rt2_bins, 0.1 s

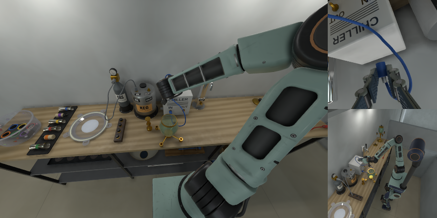R 567 25 288, 82 -22 -52, 26 97 0, 19. Base. Head -5 47. Camera -1 128 685, 68 -6 -73, -9 -100 0

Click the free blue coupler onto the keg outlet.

0 128 147 131 127 125 129 255 128 128 128 128 128
